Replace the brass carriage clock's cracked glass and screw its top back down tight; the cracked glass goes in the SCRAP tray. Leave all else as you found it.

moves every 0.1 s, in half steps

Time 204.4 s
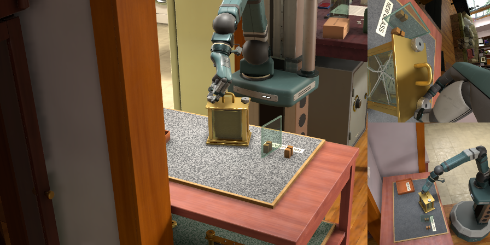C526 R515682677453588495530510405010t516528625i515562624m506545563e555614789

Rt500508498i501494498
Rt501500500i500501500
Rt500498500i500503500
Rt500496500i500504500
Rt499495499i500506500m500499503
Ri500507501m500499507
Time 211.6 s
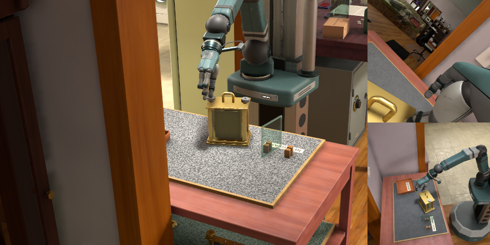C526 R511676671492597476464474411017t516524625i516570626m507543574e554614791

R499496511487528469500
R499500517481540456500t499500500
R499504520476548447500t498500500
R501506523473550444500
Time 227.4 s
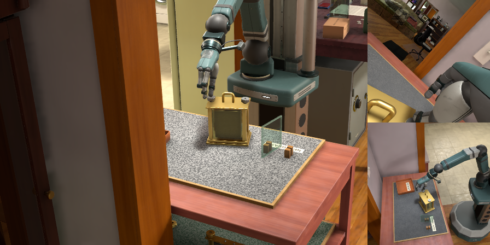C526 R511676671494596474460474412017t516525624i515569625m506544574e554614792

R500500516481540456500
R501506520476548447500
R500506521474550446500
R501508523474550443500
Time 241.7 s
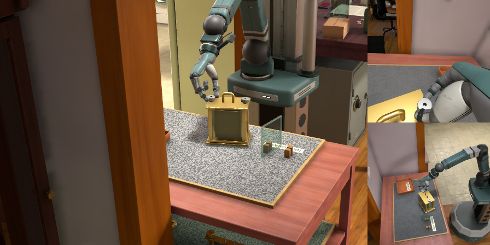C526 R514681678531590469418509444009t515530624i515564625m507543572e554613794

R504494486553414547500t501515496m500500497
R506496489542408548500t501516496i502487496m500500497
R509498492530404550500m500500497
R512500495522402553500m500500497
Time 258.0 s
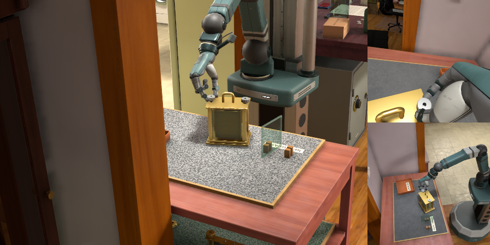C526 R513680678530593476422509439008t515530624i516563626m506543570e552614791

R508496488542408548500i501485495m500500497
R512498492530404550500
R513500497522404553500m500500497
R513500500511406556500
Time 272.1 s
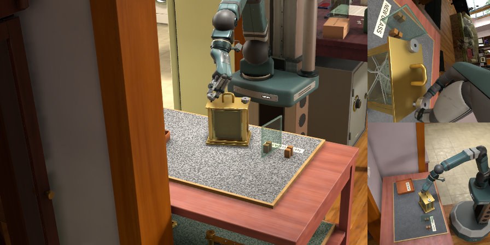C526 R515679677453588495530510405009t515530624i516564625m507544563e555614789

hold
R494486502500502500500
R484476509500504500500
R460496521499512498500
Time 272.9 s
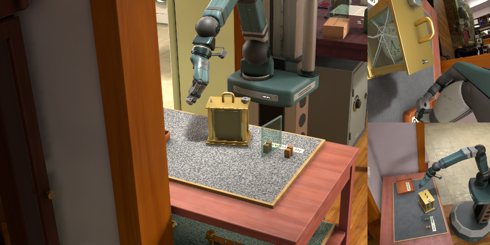C526 R495688687455589502511508401009t515530624i515564625m507544563e551614791

R414582545499524496500
R425586538499520498500
R438586532499516498500
R460570521499510498500
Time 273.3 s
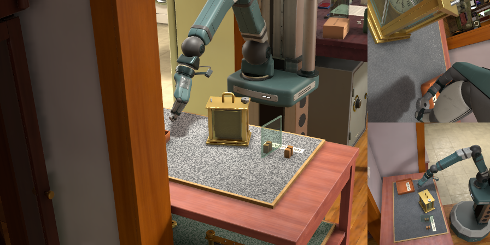C526 R481706695458591508498507400009t515530624i515564625m507544563e544617787

R481552511
R495528504
R498508501500500500500
hold
hold
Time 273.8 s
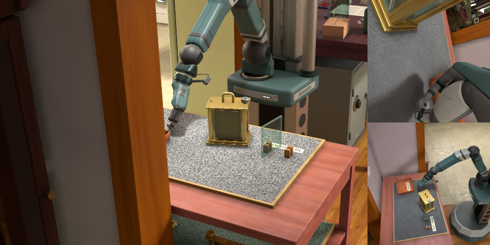C526 R480711696458591508497507400009t515530624i515564625m507544563e542618785

R497502500497516490500
R496506498492530478500
R496512498493530480500
R497514500495520485500
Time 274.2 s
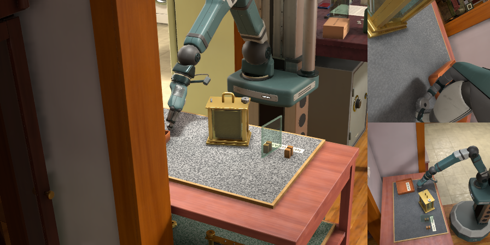C526 R480713695470595510482504402009t515530624i515564625m507544563e541619784

R498508501496510493500
R500502500499504498500
hold
hold
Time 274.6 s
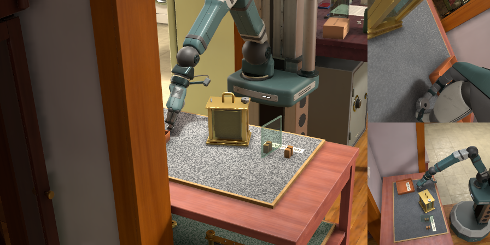C526 R480714695474596510477503403008t515530624i515564625m507544563e540620784

Rt501506499i501495499
Rt501500500i500499500
Rt500498500i500502500
Rt500496500i500504500
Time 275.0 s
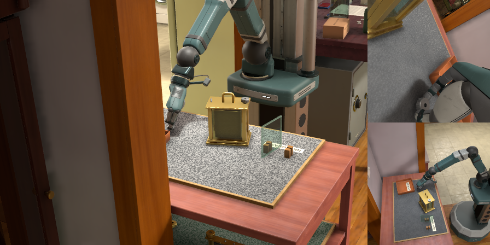C526 R480714696474596510477503403012t515528624i515565625m507544563e540620784

Rt500494500i500507500m500500502
Rm500500506
Ri500503500m500499507
Rm499499507
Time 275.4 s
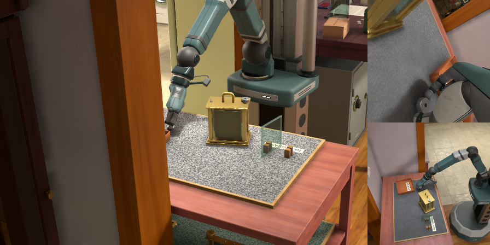C526 R480714695474596510477503403019t514523624i515571625m507543570e540620784

R500488500m499500505
R500470500
R510450497497504497500
R526434491495510491500m500500501
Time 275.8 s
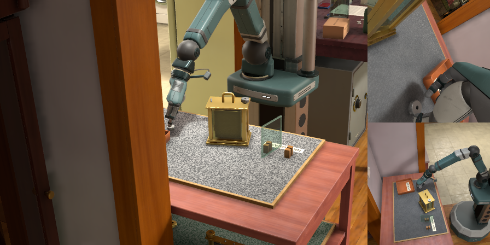C526 R481707695476597509475503403020t514523624i515572625m506543573e542618786

R547422484490516485500
R563416475487520479500
R573414471485522476500
R577416470485524473500
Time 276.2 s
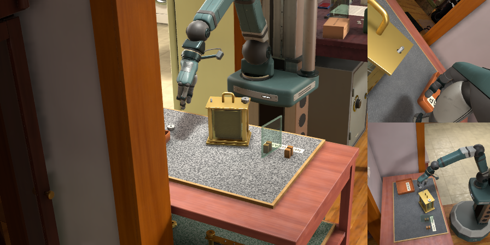C526 R495689689491600501461498408020t514523624i515572625m506543574e548615791

R582418469484526472500
R585424467484524472500
R588428467485524471500
R589432466485526468500
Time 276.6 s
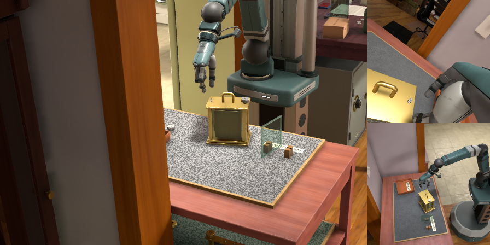C526 R514672682512599490444498417020t514523624i515572625m506543574e554613795

R593442464486528465500
R601454461487528464500
R595482463488526465500
R580520471491522471500
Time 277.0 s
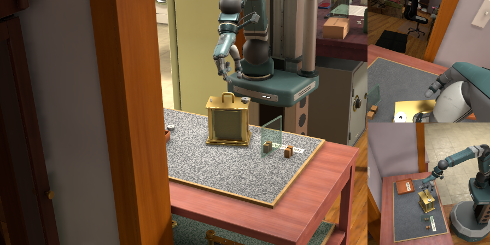C526 R534665674533591476429507430020t514523624i515572625m506543574e557612795

R557544480493514480500
R531548490497506490500
R510536497497502497500
R503518500
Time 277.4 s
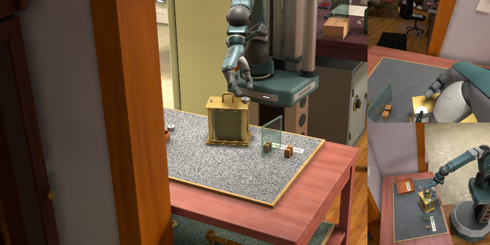C526 R539673672537588472426510433020t514523624i515572625m506543574e558612794

R503504500500500500500
hold
hold
R498516501
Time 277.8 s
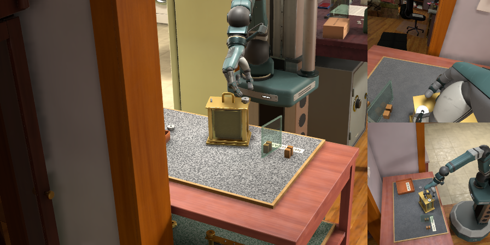C526 R540674672538588472427510433020t514523624i515572625m506543574e559612794

R498532501
R499538498
R500532500
R500518500
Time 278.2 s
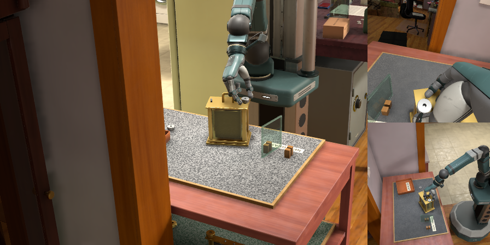C526 R540681672538588472427510433020t514523624i515572625m506543574e558613792

hold
hold
Rt501505500i500495500
R500500503
Rt500505500
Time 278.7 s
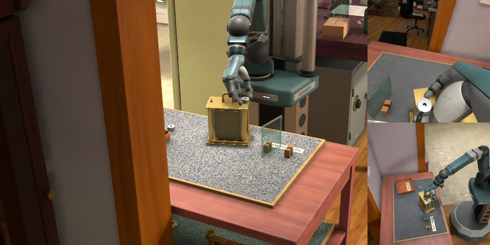C526 R540682672537588472427510433016t515525624i516569625m506543574e558613792

Rt500505500i500495500
R500500500501498502500t500502500
R500500497504492505500t500499500i500495500
R502500496515478514500t500503499i500498499
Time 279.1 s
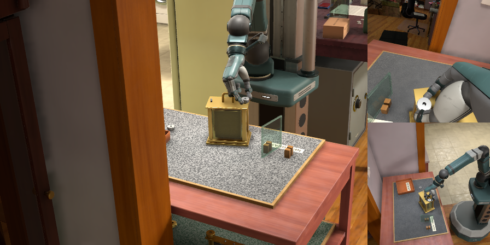C526 R540682672537590475428510431011t515527625i516564626m506543574e558613792

R503498492522460526500t501510498i501493498m500500498
R506498492525438539500t501515496i501488496m500500497
R509498492525420547500t501512497i501490497m500500497
R510498494520410551500t500513497i501489497m500500497
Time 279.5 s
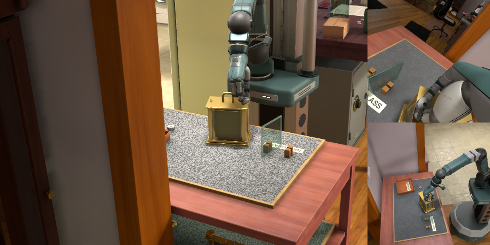C526 R540682672521598499454509412008t516530624i515563625m506543572e557616784

R513500497513404555500t500514496i502488496m500500497
R514500501503402558500t499516495i502486496m500500497
R512502505491404563500m500500497
R511504509478410566500i502487496m500500497
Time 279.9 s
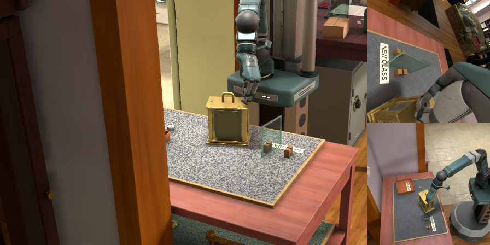C526 R541682672469595501526510404008t516530624i515562625m506544568e559616785

R510506512469418569500m500500497
R508508512464436563500
R505508509465456548500m500501497
R502504506479478528500
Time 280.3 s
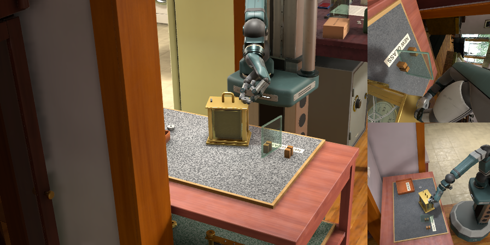C526 R541682672442572462562510422008t516530624i515563625m506544565e562611797

R501502502492492509500
hold
R500500500500500500500
Rt499511497i502489497
Rt500504499i501496499
Rt500499500i500501500
Rt500497500i500503500
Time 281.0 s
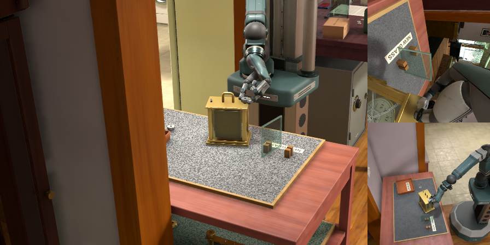C526 R541682672439564454566510426010t516529624i515563625m506545563e562611798

Rt500496500i500505500
Rt500495500i500506500m500499505
Rm500500506
Rt499498500m500500506
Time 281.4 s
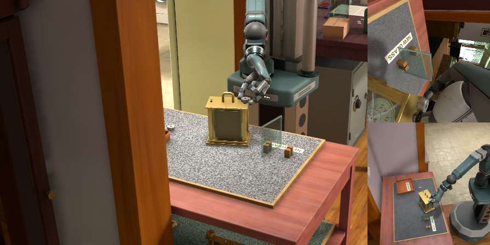C526 R541682672439564454566510426018t516523624i515570625m506544567e562611798

R499496498500502497500t499500500m500500506
R497482497499508490500m500499504
R496468495499516480500m500499503
R495470491498526467500m500500502
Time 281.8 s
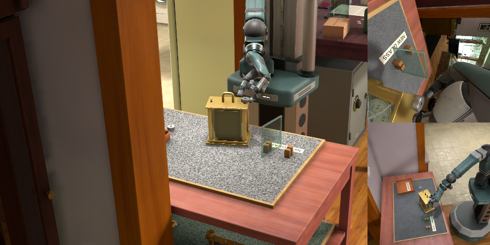C526 R541679672441569458562505422019t515523624i515571625m506543573e562611798

R494480484496534456500
R493488480497542447500
R492490478494548441500
R489490478492552438500
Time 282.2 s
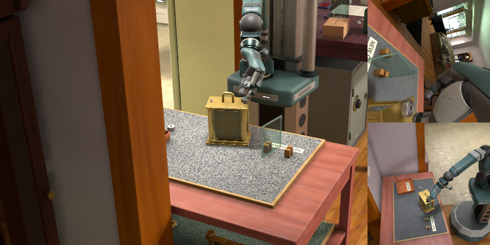C526 R540676669460587471534484407019t515523624i515571625m506543574e561612795

R486494481492552438500
R486496483493548443500
R488500486494544450500
R491504492495528467500
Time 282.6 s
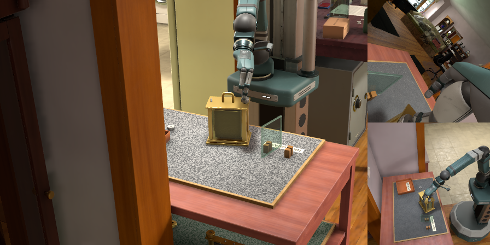C526 R539676665490596475490474404019t515523624i515571625m506543574e559613791

R496510498497514484500
R498510501
hold
hold
R503506497
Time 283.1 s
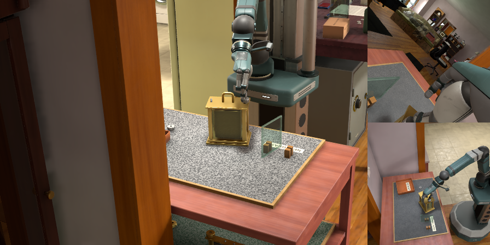C526 R538676665495596474482474405018t515524624i515571625m506543574e559613791

R509506498500498500500t501499500
R513506500t501498500
R514506504500498500500
R511506509t503497501
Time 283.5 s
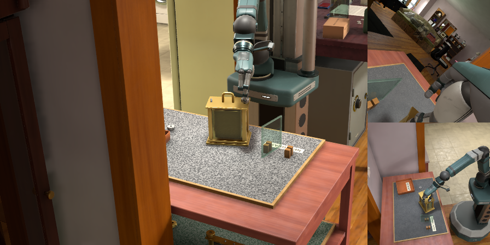C526 R540677665496597474482474405017t513525624i515571625m506543574e559613791

R506506513501498502500t504497501
R500504516t504496501
R495504515500500500500t504494501
R490504513500502500500
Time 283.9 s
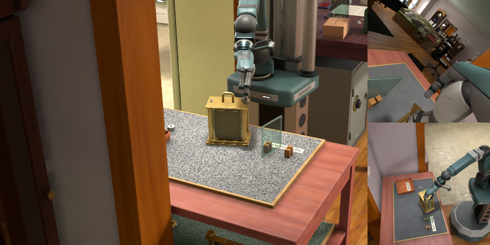C526 R541677667495597474483474405015t516527624i515571625m506543574e560612794

R485504510500502500500t501493501
R484504506501502502500t499492501
R483504502501502502500t497492501
R483504496t495493501
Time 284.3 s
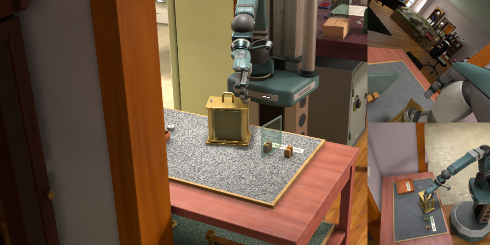C526 R538677669495597474481474405018t520524624i515571625m506543574e559612794

R484504490500502500500t494495501
R488506486t493496501
R493508485t492499500
R498508483500498503500t493501500
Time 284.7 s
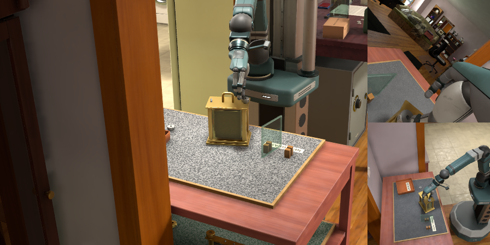C526 R536676667495597475479474406024t516518625i515571625m506543574e559613792

R504510483500496503500t495503500
R508510485t497504500
R512510490498496501500t499504500
R516510494498496501500t501504499
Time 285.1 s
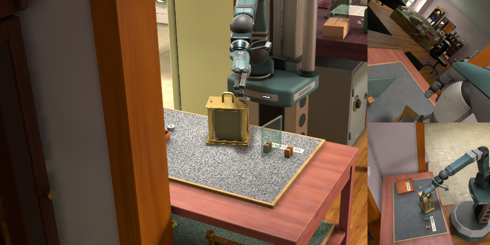C526 R537676664495597475481474405022t511520625i515571625m506543574e559614790

R517510498t502504499
R515510503500496500500t504503500
R515508508t505501500
R510506512t506500501
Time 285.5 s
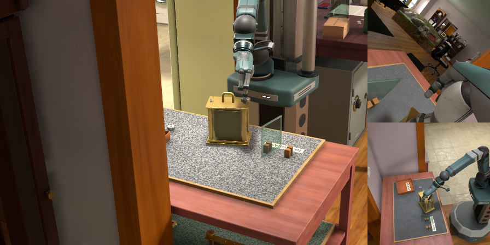C526 R540677665496597475483474405016t510525624i515571625m506543574e559613791

R505506515t507498501
R500504516t506496501
R495504515500500500500t505494501
R489502512500502500500t503493501
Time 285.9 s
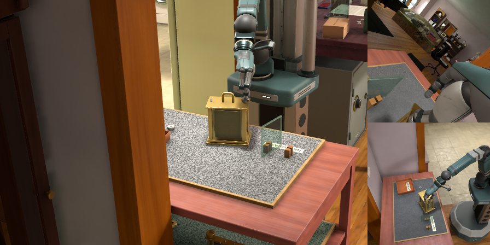C526 R541677668496597474482474405014t517528624i515571625m506543574e560612794

R487502509t501492501
R484502506501502502500t499492501
R483504502t497493501
R483504496500502500500t496494501
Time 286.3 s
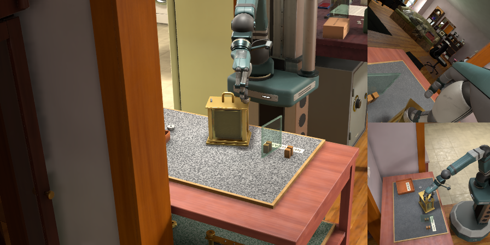C526 R538676669495597475481474405018t520524624i515571625m506543574e559612794

R485504492t494495501
R488506486t494496501
R491506484t493498500
R498508483500498503500t493500500
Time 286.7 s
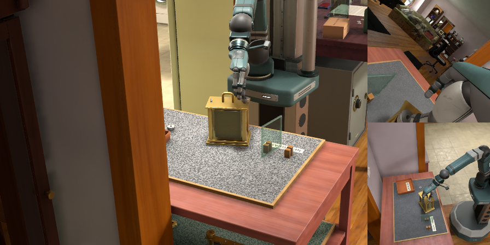C526 R536676667495597475479474406023t518519625i515571625m506543574e559613792

R503510485t494502500
R508510488498496501500t495504500
R512510492t497505499
R510510497t500505499
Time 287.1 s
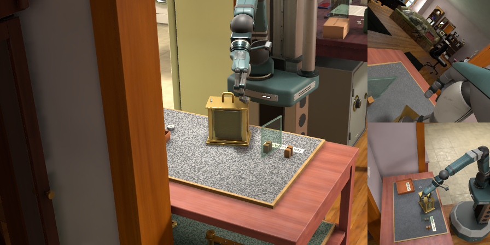C526 R538676665495597475481474405023t510519625i515571625m506543574e559613790

R508510501t502505499
Rt504504500
hold
R502506499t505502500
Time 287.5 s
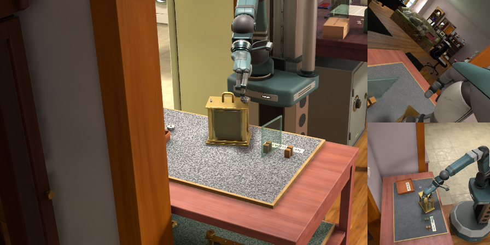C526 R538676665496597474481474405018t510524624i515571625m506543574e559613791

Rt506502500
hold
Rt506500501
hold
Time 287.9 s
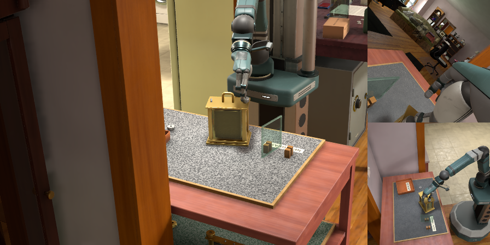C526 R538676665496597474481474405017t513525624i515571625m506543574e559613791

R503504497501498502500t506500501
R505506496t505499500
R510506497t505499500
R514506501498498501500t505499500
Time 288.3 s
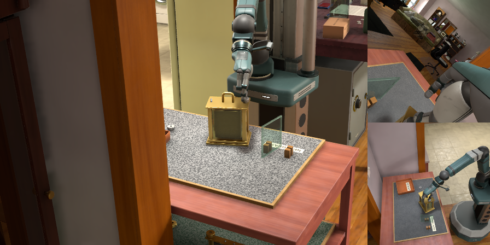C526 R539676665496597475482474405018t515524624i515571625m506543574e559613791

R515506505498498501500
R511506509500498500500
R505506512t505498501
R499506514500500500500t504497501
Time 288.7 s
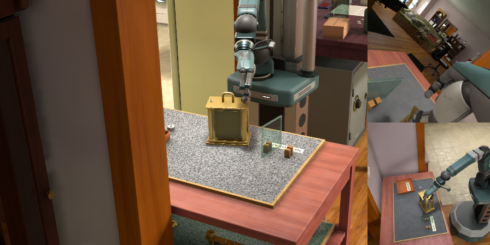C526 R541676666496597474483474405015t517527624i515571625m506543574e560613792

R493504517t502495501
R489504512500502500500
R485502510t498493501
R483502504501502502500t496492501
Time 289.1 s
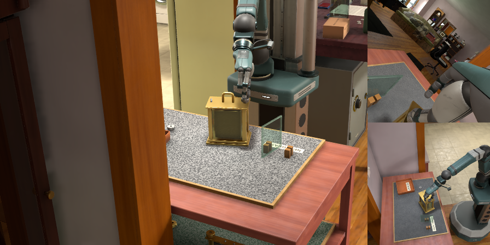C526 R540676668496596474482474405015t521527624i515571625m506543574e560612795

R482504500501502502500t495492501
R485504495t494494501
R485504492t493495500
R488506486t493496500
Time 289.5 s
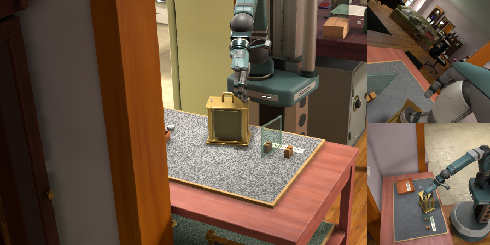C526 R537676668495597475480474405021t519521625i515571625m506543574e559612793

R494506484498500501500t493498500
R500508484t494500500
R504508483498498501500t495502500
R510510487501496502500t497503500
